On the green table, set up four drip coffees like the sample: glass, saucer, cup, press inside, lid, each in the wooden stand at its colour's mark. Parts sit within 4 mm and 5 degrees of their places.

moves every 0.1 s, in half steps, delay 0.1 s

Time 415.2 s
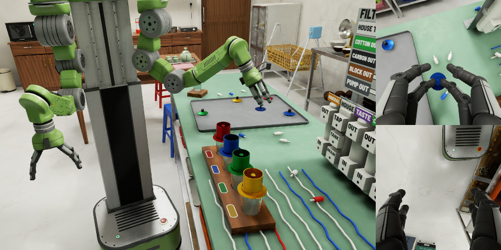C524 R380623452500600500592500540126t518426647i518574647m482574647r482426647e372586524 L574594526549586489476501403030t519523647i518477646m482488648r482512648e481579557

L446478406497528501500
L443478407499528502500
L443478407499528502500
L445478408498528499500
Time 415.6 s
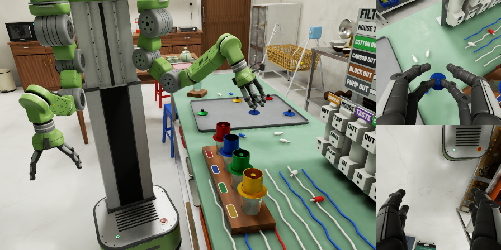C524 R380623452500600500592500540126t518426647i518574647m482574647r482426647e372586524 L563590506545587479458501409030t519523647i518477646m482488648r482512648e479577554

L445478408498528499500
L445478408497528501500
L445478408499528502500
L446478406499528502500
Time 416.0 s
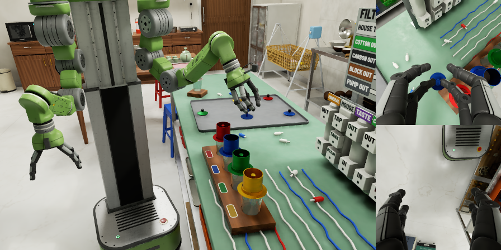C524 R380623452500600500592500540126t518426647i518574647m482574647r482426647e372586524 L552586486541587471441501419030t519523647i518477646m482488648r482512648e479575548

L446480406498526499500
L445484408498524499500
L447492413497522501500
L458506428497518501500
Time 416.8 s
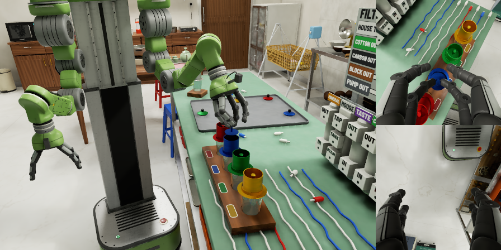C524 R380623452500600500592500540126t518426647i518574647m482574647r482426647e372586524 L533586454530587461420500440030t519523647i518477646m482488648r482512648e480572535

L499506502
L499500502
hold
hold
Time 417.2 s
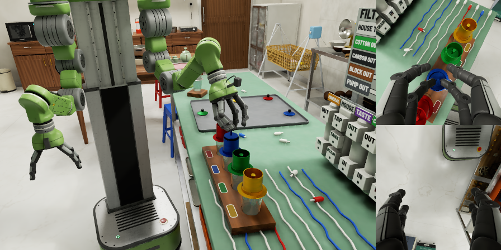C524 R380623452500600500592500540126t518426647i518574647m482574647r482426647e372586524 L533588454530586460420500440030t519523647i518477646m482488648r482512648e480573536

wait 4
L500498504
hold
hold
L499500502
hold
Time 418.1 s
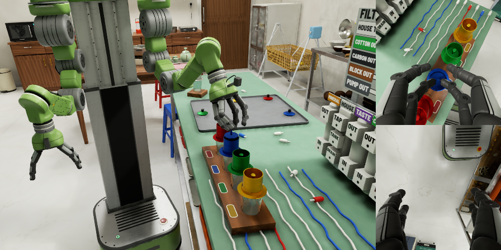C524 R380623452500600500592500540126t518426647i518574647m482574647r482426647e372586524 L533588454530586460420500440030t519523647i518477646m482488648r482512648e480573536

hold
L501502503
L501506503
L501510503
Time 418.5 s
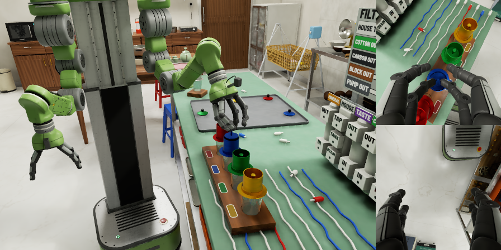C524 R380623452500600500592500540126t518426647i518574647m482574647r482426647e372586524 L533588454530586460420500440030t519523647i518477646m482488648r482512648e480574536

L499510502
L499510502
L499510502
L499512502
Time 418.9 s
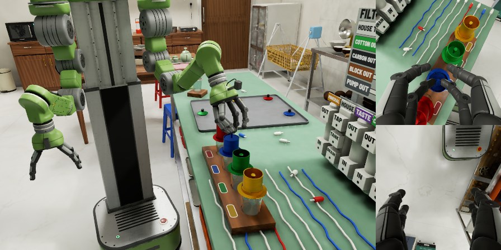C524 R380623452500600500592500540126t518426647i518574647m482574647r482426647e372586524 L533591454530586460420500440030t519523647i518477646m482488648r482512648e479575537

L499510502
L499510502
L499510502
L499512502
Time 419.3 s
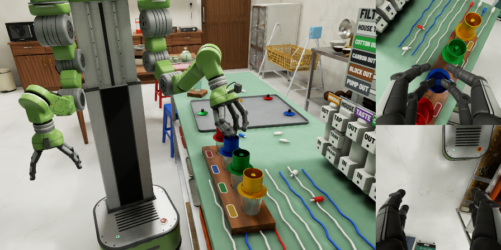C524 R380623452500600500592500540126t518426647i518574647m482574647r482426647e372586524 L533593454530586460420500440030t519523647i518477646m482488648r482512648e479576537

L499510502
L499510502
L499508502
hold
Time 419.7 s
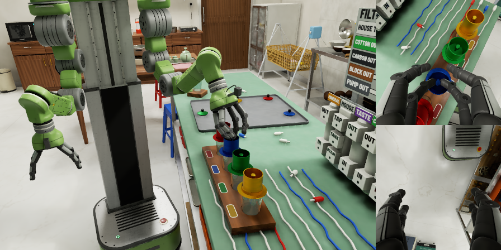C524 R380623452500600500592500540126t518426647i518574647m482574647r482426647e372586524 L533596454530586460420500440030t519523647i518477646m482488648r482512648e479577538

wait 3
Lm500494500r500509500
Lm500491500
Lm500489500r500509499
Lm500494500
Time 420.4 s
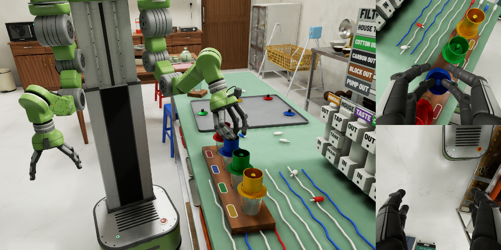C524 R380623452500600500592500540126t518426647i518574647m482574647r482426647e372586524 L533596454530586460420500440030t519523647i518477646m482485648r482516648e479577538

Lm500496501r500504501
Lm500499502r500503502
Lm500502502r500500502
Lm500505502r500497502
Lm500505501r500495502
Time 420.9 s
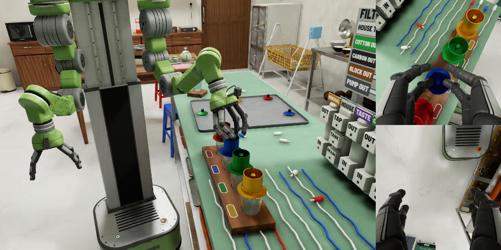C524 R380623452500600500592500540126t518426647i518574647m482574647r482426647e372586524 L533596454531586460420500440030t519523647i518477646m482483648r482518648e479577538

Lm500504500
Lm500500499r500497500
Lm500497499r500501499
L499496502m500496498r500504498
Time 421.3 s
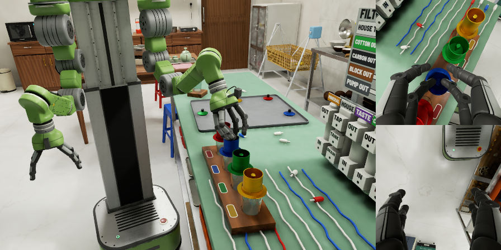C524 R380623452500600500592500540126t518426647i518574647m482574647r482426647e372586524 L533596454530586460420500440030t519523647i518477646m482488649r482514650e479577538

L499484502m500496498
L502472505r500503498
L508460516500496500500
L517458531500490500500
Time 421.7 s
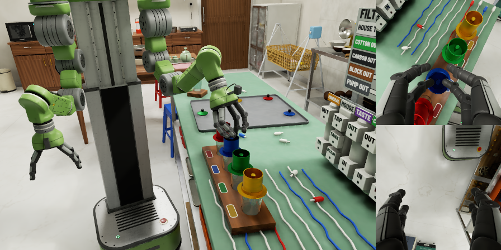C524 R380623452500600500592500540126t518426647i518574647m482574647r482426647e372586524 L533594454530586460420500440030t519523647i518477646m482484647r482517648e479576538

L532468552500482500500m500499500
L545488573502476501500
L552504589502472501500
L552510593500470500500
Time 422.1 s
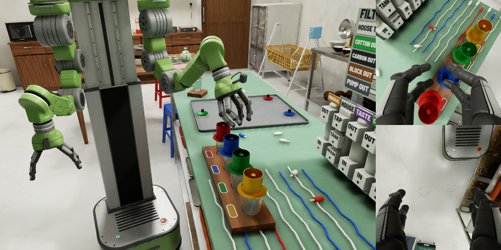C524 R380623452500600500592500540126t518426647i518574647m482574647r482426647e372586524 L540588464535586464427500431030t519523647i518477646m482483647r482517647e480574540

L551516595500468500500
L551518597500468500500
L545518599503468499500
L543518600503468499500
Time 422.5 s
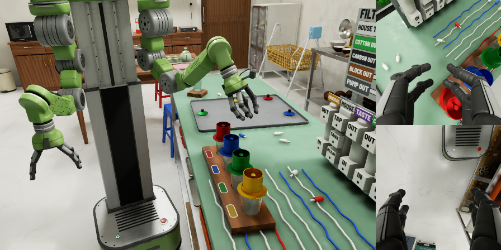C524 R380623452500600500592500540126t518426647i518574647m482574647r482426647e372586524 L551591484541586471444499417030t519523647i518477646m482482647r482517647e479577548

L540516601500466500500
L538516600500466500500
L536516602503466499500
L533518603503466499500
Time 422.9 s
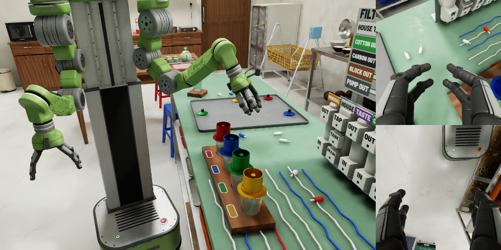C524 R380623452500600500592500540126t518426647i518574647m482574647r482426647e372586524 L560594505547586481465499406030t519523647i518477646m482482647r482517647e476579555

L530516604503466499500
L528518605502464501500
L525516606500464500500
L523516605501464498500
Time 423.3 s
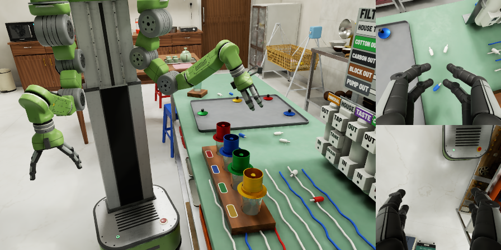C524 R380623452500600500592500540126t518426647i518574647m482574647r482426647e372586524 L567598527549587494489500401030t519523647i518477646m482482647r482517647e475581559

L521516606503466499500
L518516607502466501500
L516516606500464500500
L512516607501464498500
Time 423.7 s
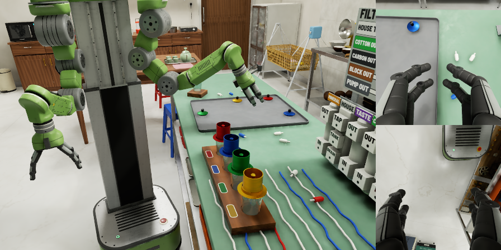C524 R380623452500600500592500540126t518426647i518574647m482574647r482426647e372586524 L571601546550587505510500401030t519523647i518477646m482482647r482517647e474582561

L509516608503466499500
L507516607502466501500
L505516606502466501500
L503516607503466499500
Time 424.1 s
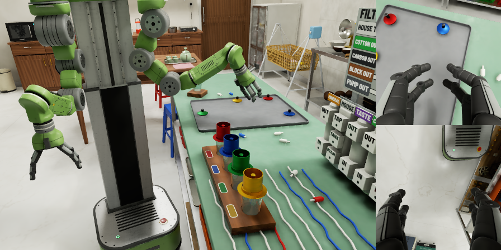C524 R380623452500600500592500540126t518426647i518574647m482574647r482426647e372586524 L574605572546587518538499407030t519523647i518477646m482482647r482517647e475584563

L500516608501466498500
L498516608500466500500
L496516609502466501500
L492516607502468501500
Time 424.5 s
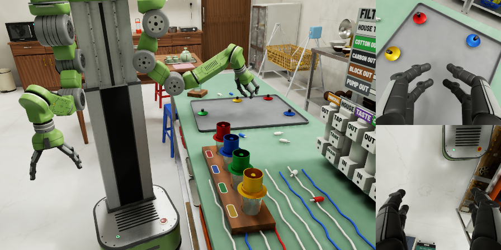C524 R380623452500600500592500540126t518426647i518574647m482574647r482426647e372586524 L574609595540587529559499419030t519523647i518477646m482482647r482517647e479584566

L490516606503468499500
L486516607503468499500
L484516606502470501500
L483516603500470500500
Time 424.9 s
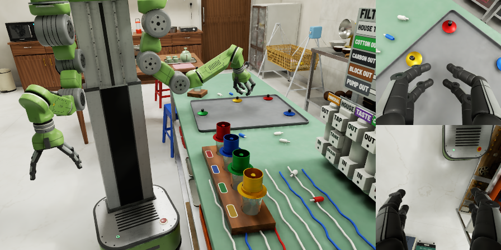C524 R380623452500600500592500540126t518426647i518574647m482574647r482426647e372586524 L572613617532587538576500435030t519523647i518477646m482482647r482517647e483584571

L481516596501472498500
L481516583503476499500
L487512557502484501500
L491508533502490501500
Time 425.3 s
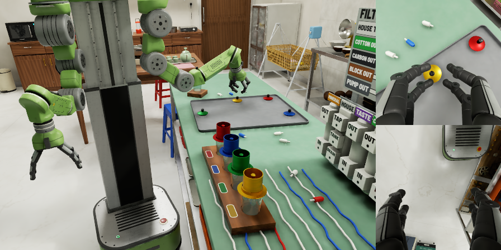C524 R380623452500600500592500540126t518426647i518574647m482574647r482426647e372586524 L569616636525587543586500450030t519523647i518477646m482482647r482517647e487584577

L494504515
L496500505
hold
hold
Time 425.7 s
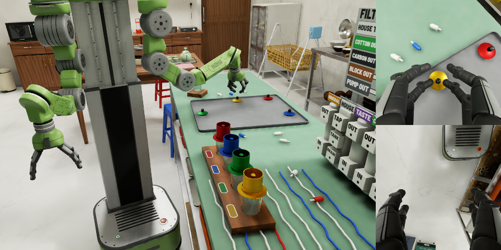C524 R380623452500600500592500540126t518426647i518574647m482574647r482426647e372586524 L567618642522587545589501455030t519523647i518477646m482482647r482517647e488584578

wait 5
L498498499
hold
hold
L498508499m500495500r500505500
L498518499
L498530499r500505500
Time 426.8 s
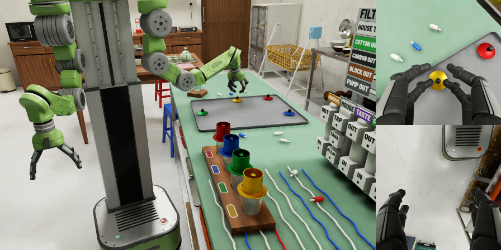C524 R380623452500600500592500540126t518426647i518574647m482574647r482426647e372586524 L567618642522586545589501455030t519523647i518477646m482481647r482518647e488584578

L498534499
L496532498
L498524499
hold
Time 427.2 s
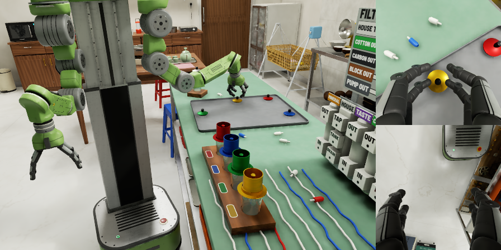C524 R380623452500600500592500540126t518426647i518574647m482574647r482426647e372586524 L567625642522587545589501455030t519524647i518477646m482477647r482523647e487586577

hold
hold
L497500501
Lm500509500r500491500
Lm500509501r500491501
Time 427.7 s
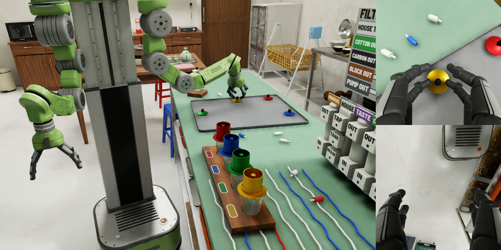C524 R380623452500600500592500540126t518426647i518574647m482574647r482426647e372586524 L567627642522586545589501455030t519524647i518477646m482477647r482523647e487586577

Lm500510501r500491501
L498498499m500509499r500490499
hold
Lm500511497r500488497
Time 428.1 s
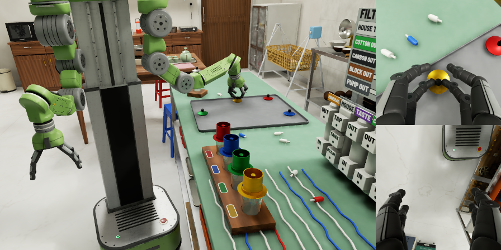C524 R380623452500600500592500540126t518426647i518574647m482574647r482426647e372586524 L567627642522586545589501455030t519524647i518477646m482486648r482514648e487586577

Lr500487497
hold
Lm500511496r500488496
Lm500512496
Lr500489496
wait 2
L500486500
L499470497
L501450487500502500500
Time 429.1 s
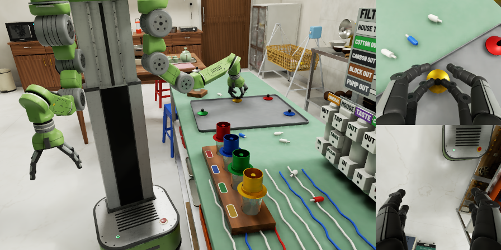C524 R380623452500600500592500540126t518426647i518574647m482574647r482426647e372586524 L567626642522587545589501455030t519523647i518477646m482486649r482512649e487586577

L503442473500506500500
L508448445500512500500
L511462418498520499500
L511474401500524500500
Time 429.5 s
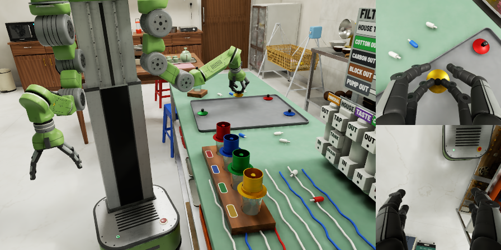C524 R380623452500600500592500540126t518426647i518574647m482574647r482426647e372586524 L568616636524586544587500451030t519523647i518477646m482486649r482512649e487584576

L511478392500526500500
L510480387500526500500
L509480389498528499500
L509480389497530501500
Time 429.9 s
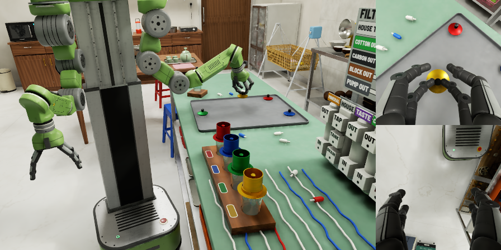C524 R380623452500600500592500540126t518426647i518574647m482574647r482426647e372586524 L571611617531586540579500438030t519523647i518477646m482486649r482512649e481584569

L507482390497530501500
L507482390498530499500
L505482389498530499500
L503480389500530500500
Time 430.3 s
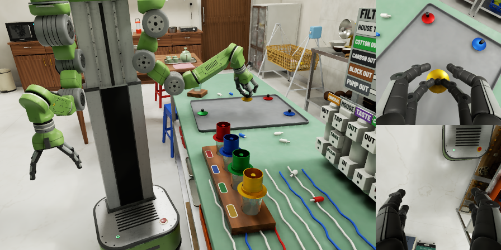C524 R380623452500600500592500540126t518426647i518574647m482574647r482426647e372586524 L573607590539586532562500422030t519523647i518477646m482486649r482512649e478584565

L501482388499532502500
L501482388497532501500
L501482388498532499500
L499482389498532499500
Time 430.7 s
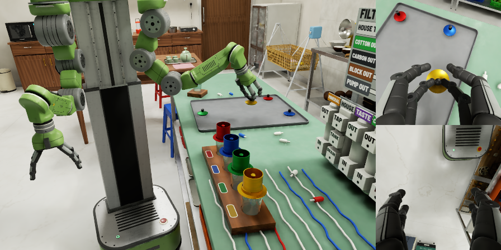C524 R380623452500600500592500540126t518426647i518574647m482574647r482426647e372586524 L573603567545587523544501410030t519523647i518477646m482486649r482512649e477583562

L496480390498532499500
L494480389497532501500
L494482389497530501500
L492482390498530499500
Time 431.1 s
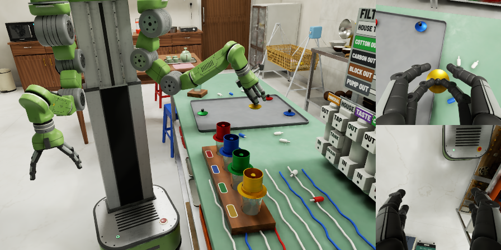C524 R380623452500600500592500540126t518426647i518574647m482574647r482426647e372586524 L573600543549586512522501403030t519523647i518477646m482486649r482512649e478581559

L490482390498530499500
L487482391498530499500
L489482391497530501500
L487480391497528501500
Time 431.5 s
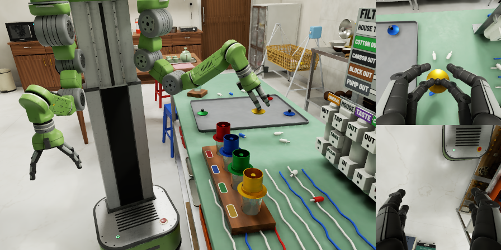C524 R380623452500600500592500540126t518426647i518574647m482574647r482426647e372586524 L571597522550586503504501400030t519523647i518477646m482486649r482512649e481579553

L485480392500528500500
L483480391498526499500
L480482392498526499500
L480482392498526499500
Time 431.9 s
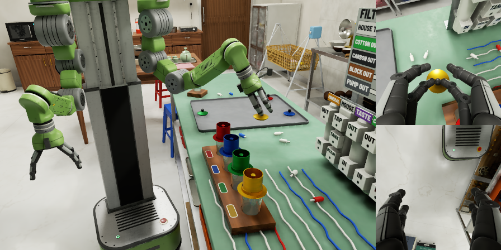C524 R380623452500600500592500540126t518426647i518574647m482574647r482426647e372586524 L568593496549587492482501402030t519523647i518477646m482486649r482512649e486576545

L477480393498524499500
L476480392497524501500
L476482392497524501500
L474480392498522499500
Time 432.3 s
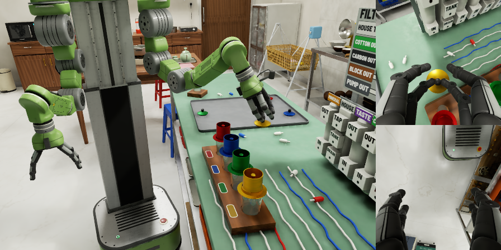C524 R380623452500600500592500540126t518426647i518574647m482574647r482426647e372586524 L563589473547587483465501406030t519523647i518477646m482486649r482512649e489571534

L471480393498522499500
L470480394498522499500
L470480396498520499500
L466482395498520499500
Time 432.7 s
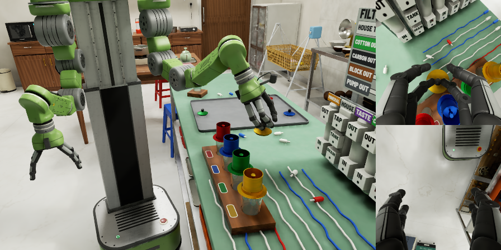C524 R380623452500600500592500540126t518426647i518574647m482574647r482426647e372586524 L558586450544587476451501413030t519523647i518477646m482486649r482512649e491565522

L464486394498520499500
L463490396497518501500
L463494396497518501500
L463496398496518498500
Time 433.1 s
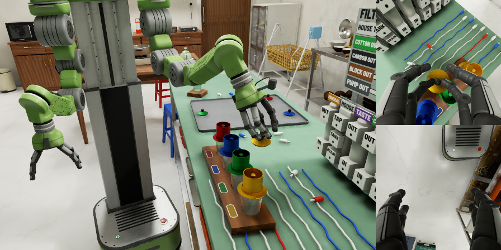C524 R380623452500600500592500540126t518426647i518574647m482574647r482426647e372586524 L551583430541587472441501419030t519523647i518477646m482486649r482512649e492557509

L461500401496516498500
L466512421498514499500
L475522442497510501500
L485528468497506501500
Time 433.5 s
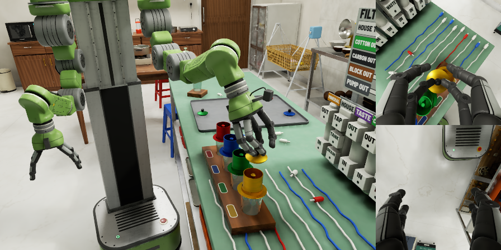C524 R380623452500600500592500540126t518426647i518574647m482574647r482426647e372586524 L543583409537587467432501427030t519523647i518477646m482486649r482512649e491548497

L495526487
L501516498
hold
L501498503498500499500
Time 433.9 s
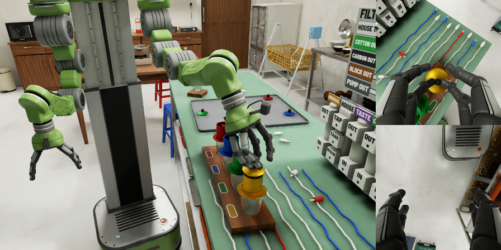C524 R380623452500600500592500540126t518426647i518574647m482574647r482426647e372586524 L540589402535587465429500429030t519523647i518477646m482486649r482512649e490547495

hold
hold
hold
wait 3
L500498506
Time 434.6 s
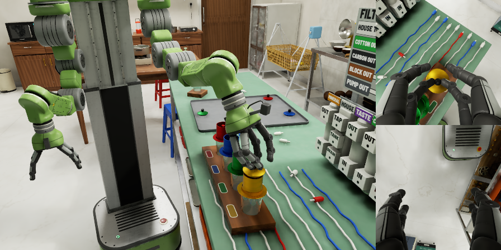C524 R380623452500600500592500540126t518426647i518574647m482574647r482426647e372586524 L540589402535587465429500429030t519523647i518477646m482486649r482512649e490547495

hold
hold
L501498503
hold
hold
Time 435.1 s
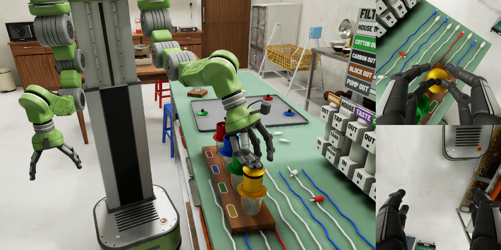C524 R380623452500600500592500540126t518426647i518574647m482574647r482426647e372586524 L540589402535587465429500429030t519523647i518477646m482486649r482512649e490548495

L498500504
L498504506
L498508504
L498510504
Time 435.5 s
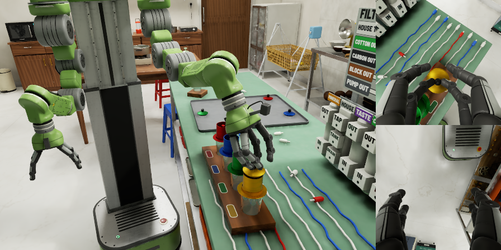C524 R380623452500600500592500540126t518426647i518574647m482574647r482426647e372586524 L540590402535587465429500429030t519523647i518477646m482486649r482512649e490548496

L497510501
L497508501
hold
hold
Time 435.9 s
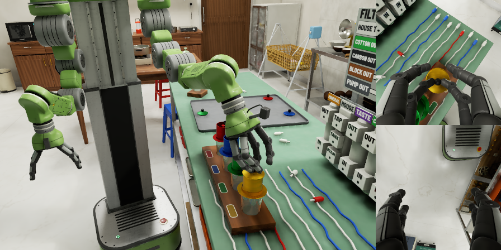C524 R380623452500600500592500540126t518426647i518574647m482574647r482426647e372586524 L540592402535587465429500429030t519523647i518477646m482486649r482512649e490549496

hold
Lm500506498r500494498
Lm500501500r500499500
L499496502t500501500i500499500m500499500r500501500
Lt500502500i500498500m500498500r500502500
L499496502t500503500i500497500m500498499r500502499
L500494504t500504500i500496500m500497499r500503499
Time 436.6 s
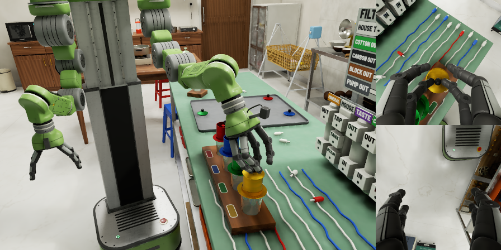C524 R380623452500600500592500540126t518426647i518574647m482574647r482426647e372586524 L540592402535587465429500429033t519525647i518476646m482484649r482515649e490549496

L500484504t500502500i500498500
L502474505t500499500i500499500m500494499r500506499
L509456515500498500500t500497500i500502500m500493499r500508499
L519448527500496500500t500496500i500504500m500495499
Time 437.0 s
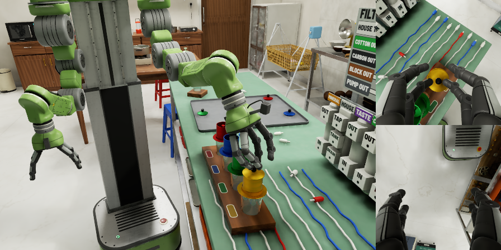C524 R380623452500600500592500540126t518426647i518574647m482574647r482426647e372586524 L541588403535587465429500429037t519527647i518474647m482480648r482519648e490548496

L537460552502490501500i500503500r500503499
L552480574503486503500
L560500590503484503500
L562510595503484503500
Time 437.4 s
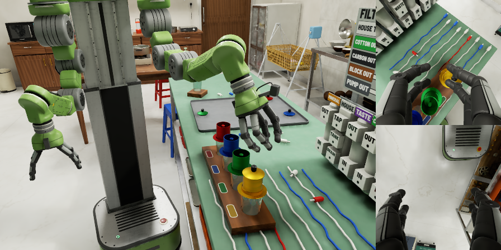C524 R380623452500600500592500540126t518426647i518574647m482574647r482426647e372586524 L549582414537587468435500424030t519523647i518477646m482477647r482523647e493549500

L560516601503482503500
L555514603503480503500m500501499
L549516605505480504500
L547514606505482504500
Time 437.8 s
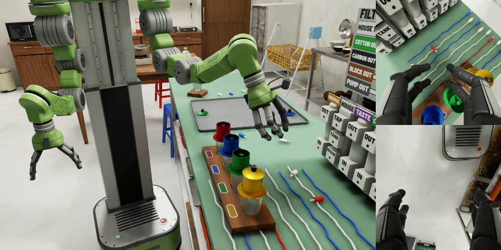C524 R380623452500600500592500540126t518426647i518574647m482574647r482426647e372586524 L561585435539588474445499417030t519523647i518477646m482477647r482523647e497556511

L544516607505482504500
L539516609503480503500
L534516612503480503500
L529516612503480503500
